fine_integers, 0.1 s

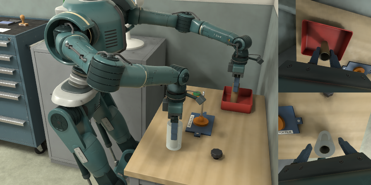R 416 -185 876, 1 0 -100, 17 -98 0, 88. L 606 226 883, 0 0 -100, 0 -100 0, 31. Base. Camera 587 -1078 1469, -29 85 -44, 95 32 0
41627,-18546,87646,31281,2752,122,8817,60619,22606,88260,-31379,35,-77,3062,0,0,0

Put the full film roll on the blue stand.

41627,-18547,87646,31286,2769,135,5017,60584,22610,88121,-31378,4,-38,2691,-11,-5,0
